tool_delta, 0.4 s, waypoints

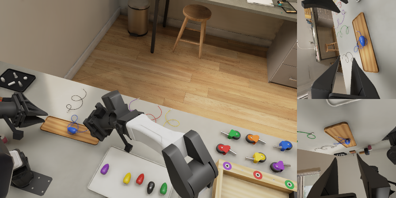R -143 767 479, -72 62 32, -39 2 -92, 48. L -335 719 494, 67 55 49, -46 83 -30, 31. Camera 870, 5 76 64, 100 -7 0

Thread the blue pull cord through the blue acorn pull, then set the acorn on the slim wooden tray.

done
